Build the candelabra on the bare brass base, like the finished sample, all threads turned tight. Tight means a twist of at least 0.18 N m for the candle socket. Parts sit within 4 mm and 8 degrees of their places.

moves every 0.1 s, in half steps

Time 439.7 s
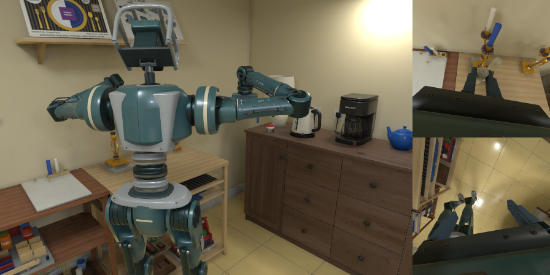C516 R544575563501600500598499482110e583544505 L365569643462571559584501554020e330559570

hold
hold
hold
B501499500
B505497498
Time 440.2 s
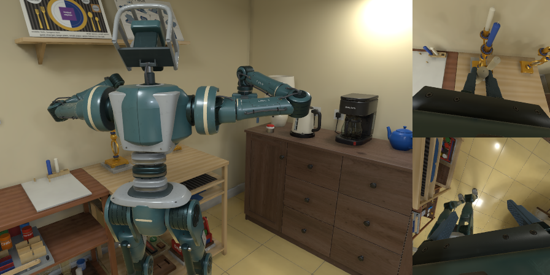C516 R544574564501600500598499482110e583544505 L365569644462571559584501554020e330559570

B512493494
B520489490
L504502503 B529484487
B537479483
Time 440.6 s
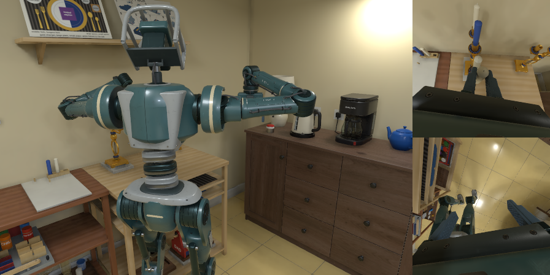C516 R553574569501600500598499479110e589544509 L376569655464571561586500551020e337559580

B543474480
B548471477
B553468475
B557466473
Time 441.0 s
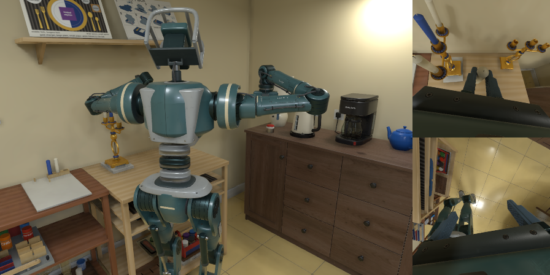C516 R570574578501600500596499473110e604544517 L400569674468571563589501546020e358560605

B559464472
B560464471
B560464471
B559464472
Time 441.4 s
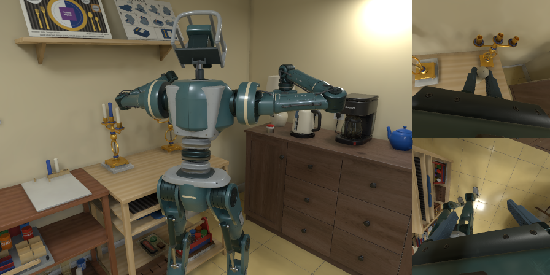C516 R599574591501600499593499464110e625544526 L438569703474571565593501537020e387560634

B556466474
B552469475
B548472477
B542475480
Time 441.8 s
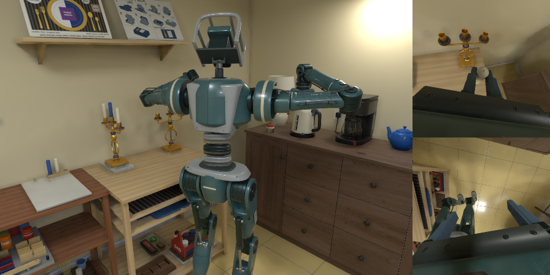C516 R622575599501600499591499458110e643544532 L470569723478571567595501530020e414560658

B535479484
B528483487
B520488490
B512494494
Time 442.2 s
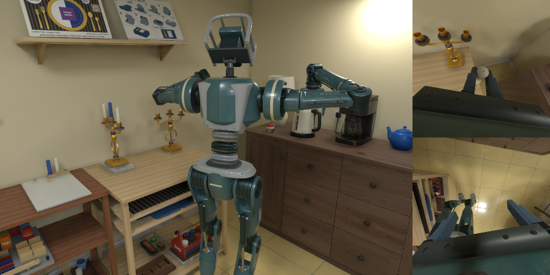C516 R634575603501600499589499455110e654544535 L486569731481571568596501527020e430560671

hold
hold
hold
hold
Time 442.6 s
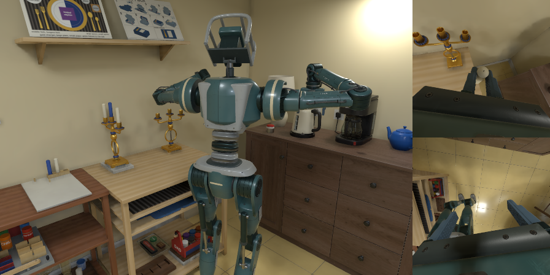C516 R634574603501600499589499454110e655544535 L486569731481571568596500527020e431559672

hold
hold
hold
L487500514
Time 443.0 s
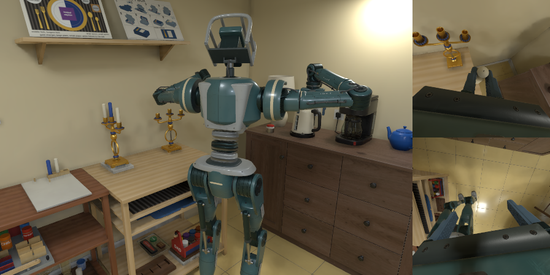C516 R634574603501600499589499454110e655544535 L486569732481571568596501526020e431560672

L474500527
L454500546
L441500560
L432500569
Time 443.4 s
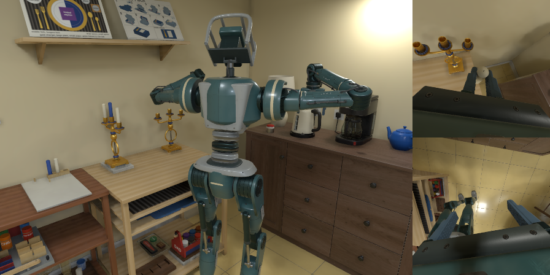C516 R634574603501600499589499454110e655544535 L476569742481571568596501527020e428558669

L430500573
L429500576
L429500576
L431502575501500502500
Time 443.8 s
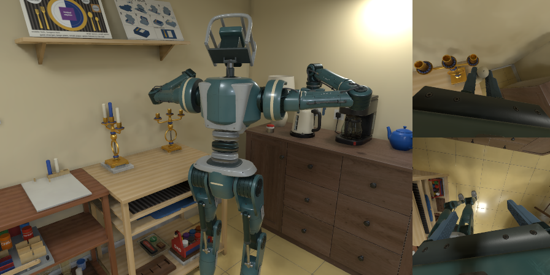C516 R634575603501600499589499454110e655544535 L462570756481571567596501527020e426558667

L435504574
L448514570
L464524564500500500500
L479530559
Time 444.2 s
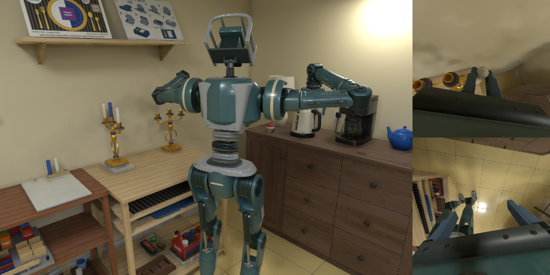C516 R634574603501600499589499454110e655544535 L451573771481572567596501527020e430559671

L488532551
L494532532
L498530517
L498518505
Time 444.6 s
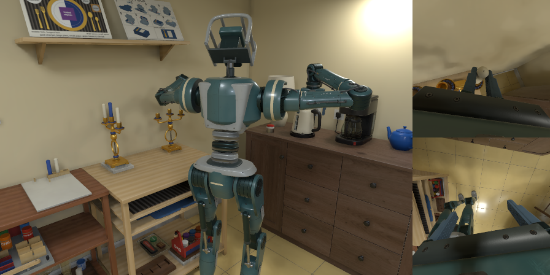C516 R634575603501600499589499454110e655544535 L449580779481571567596501527020e434561674

L501506502
hold
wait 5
L499506498
L499514498
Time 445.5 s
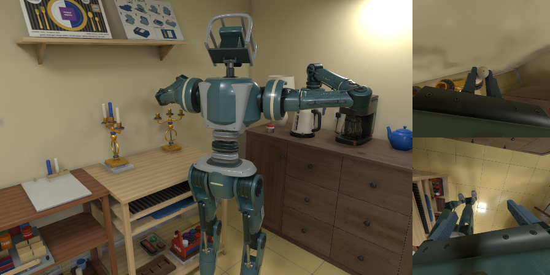C516 R634575603501600499589499454110e655544536 L449580779481571567596501527020e434561674

L499518498
L500520500
L500520500
L500518500
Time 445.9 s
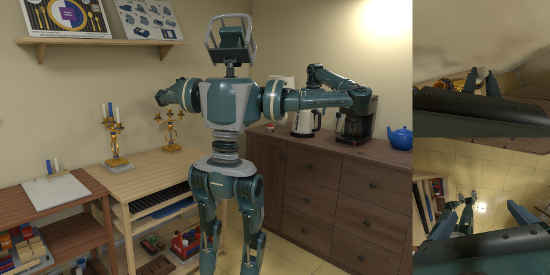C516 R634575603501600499589499454110e655544536 L449585778481571567596501527020e434562673

L500512500
hold
hold
L500502500498500501513
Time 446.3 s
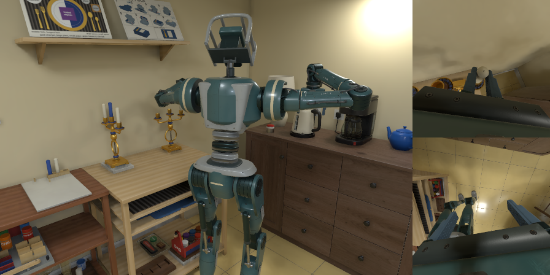C516 R634575603501600499589499454110e655544535 L449586778481571568596501527020e434563673

hold
hold
hold
L500496500
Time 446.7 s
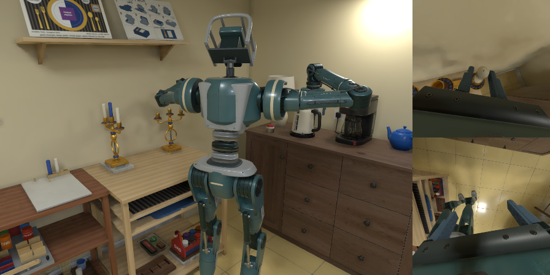C516 R634575603501600499589499454110e655544535 L449586778480572567596502527033e434563673

L500478500502500499500
L499456498
L499430498
L502414499
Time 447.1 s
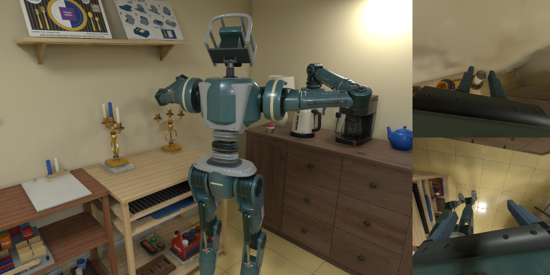C516 R634574603501600499589499454110e655544535 L449578778481571568596501527033e434560674

L506410495
L511418487
L529438469
L547460448
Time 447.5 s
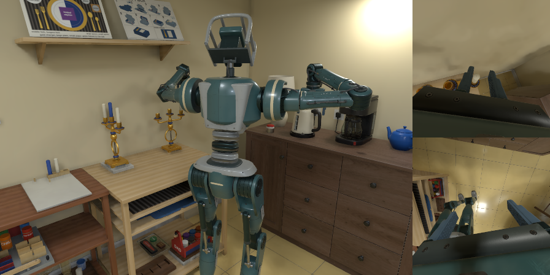C516 R634575603501600499589499454110e655544536 L450562776481571568596501527033e437555676

L559476435
L560482433
L548490445
L532494463
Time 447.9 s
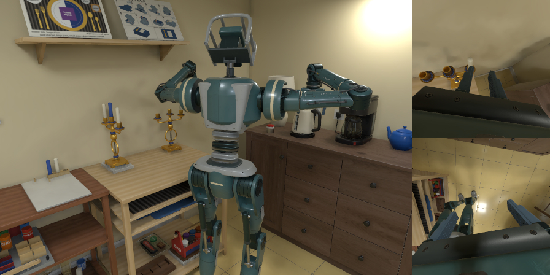C516 R634575603501600499589499454110e655544536 L463556763481571568596501527033e434555674

L516498483
L506500495
hold
hold
hold
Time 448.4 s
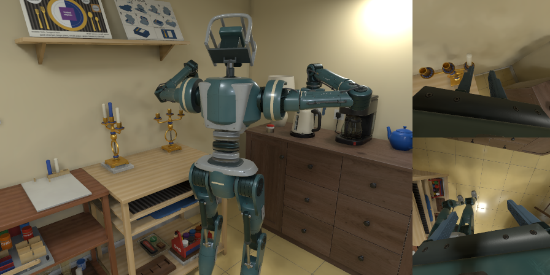C516 R634575603501600499589499454110e655544536 L466556760481571568596501527033e434555674

B496502501
B491505503
B484509506
B478513508
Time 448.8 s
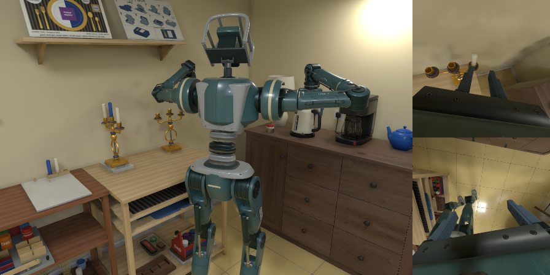C516 R629575601501600499590499456110e652544534 L459556756480571567596501528033e430555671

B471517510
B465520512
B460523514
B455525516
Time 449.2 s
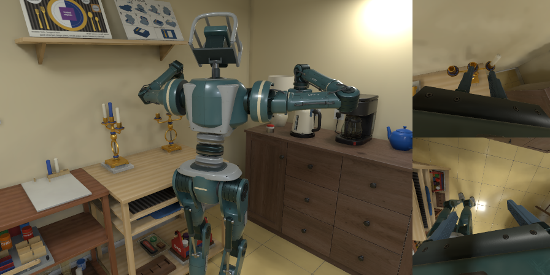C516 R614575595501600499591499459110e640544530 L438556744477571566595501531033e413555659

B450528517
B446530518
B443532520
B440533521
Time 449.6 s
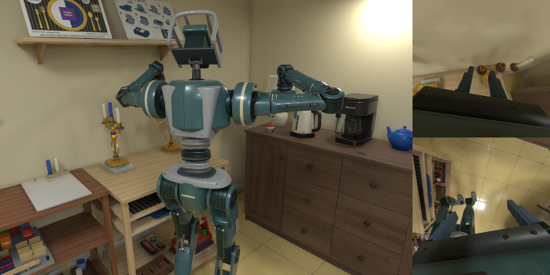C516 R590575585501600499593499464110e621544521 L406556723474571565593501537033e387555638

B438535522
B437535522
B436536522
B436536522
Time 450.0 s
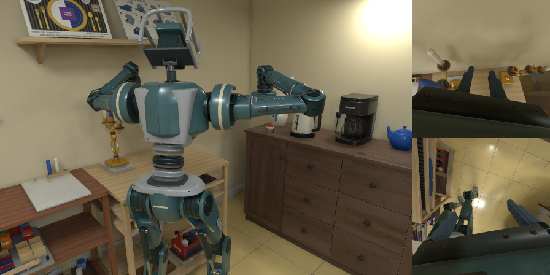C516 R567574573501600499595499469110e599544510 L376556701470571563591501542033e358555611

B436535522
B438534522
B440533521
B443532520
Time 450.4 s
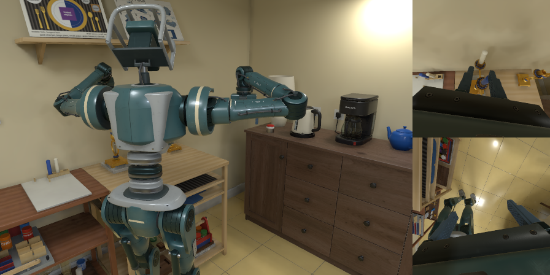C516 R539574557501600500597499476110e578544498 L339556670465571561588501548033e331555583

B447530519
B451528517
B455526516
B460523514
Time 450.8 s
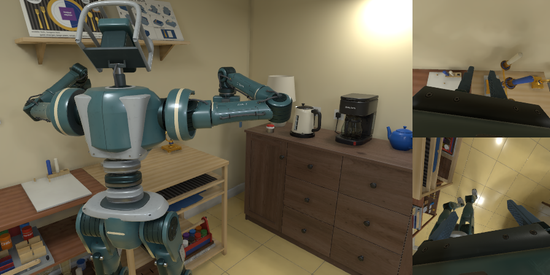C516 R521574544501600500598499481110e561544487 L315556647462571559585501553033e311555559

B465520512
B471516510
B477513508
B484509506
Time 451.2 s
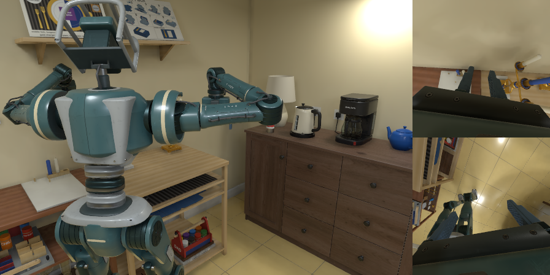C516 R510574536501600500599499484110e552544480 L302556634461571558584501555033e299555544

B491505503
hold
hold
hold
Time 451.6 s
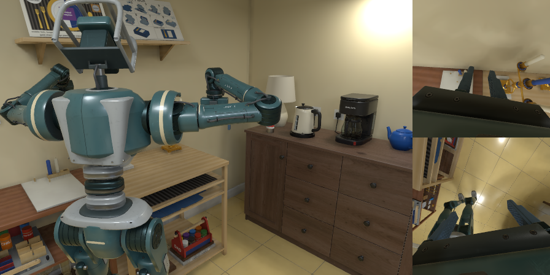C516 R509575536501600500599499484110e550544478 L301556633461571558583501555033e297555541

hold
hold
hold
hold
L491518500
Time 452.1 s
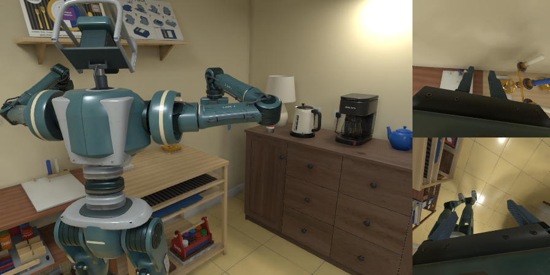C516 R509575536501600500599499484110e550544478 L301556633461571558583501555033e297555541

L480540501
L468568503500502500500
L459586503
L454598503500502500500
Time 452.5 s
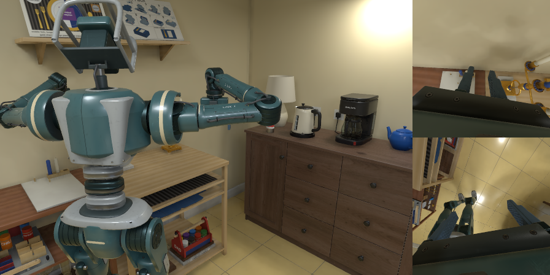C516 R509575536501600500599499484110e550544478 L294569633461571558584501555033e293558535

L452600503500502500500
L452602503500502500500
L452602503500502500500
L453602504500504500500
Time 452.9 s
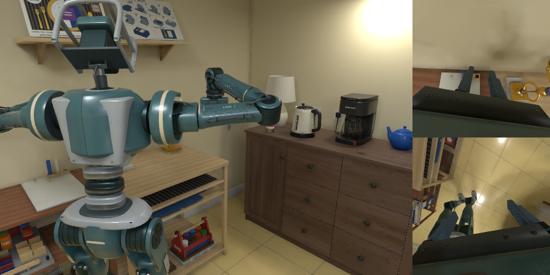C516 R509575536501600500599499484110e550544478 L284590634462571559584501553033e290561528

L452600503
L452600503
L453600504502502499500
L453602504
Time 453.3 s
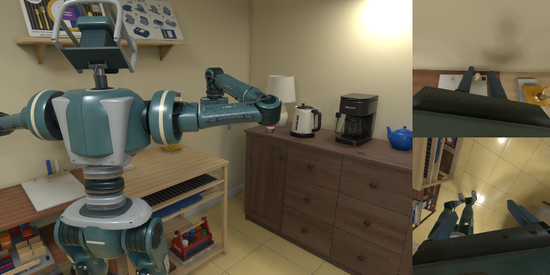C516 R509575536501600500599499484110e550544478 L274612634463571560585501552033e290566527

L452602503500502500500
L458598502
L465592502500502500500
L480572501
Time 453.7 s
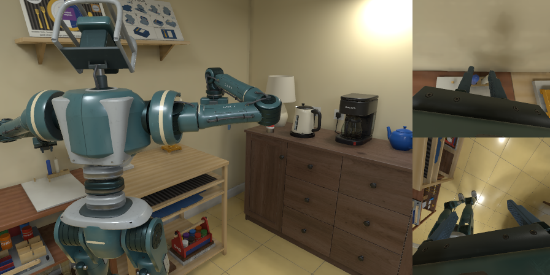C516 R509574536501600500599499484110e550544478 L265633635464571560586501551033e294573530

L491550500
L497524499
L500508500
L500500500
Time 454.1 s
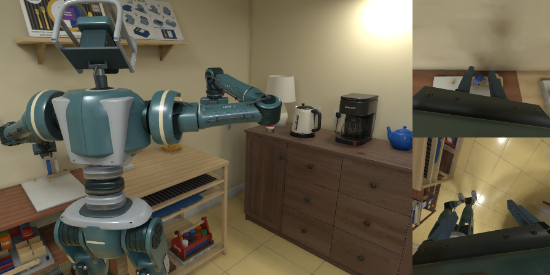C516 R509575536501600500599499484110e550544478 L263640635464571561586501550033e296577532

hold
L500502500
L500516500
L500532500
L503546501
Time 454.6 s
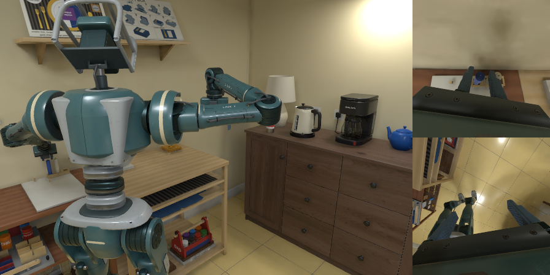C516 R509575536501600500599499484110e550544478 L263644635464571561586501550033e298578533

L500548500
L500540500
L500528500501500502500
L500514500
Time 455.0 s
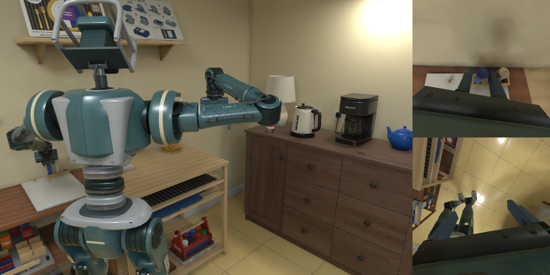C516 R509575536501600500599499484110e550544478 L264652635464571561586501550033e301583535

L500506500
hold
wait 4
L499498503
hold
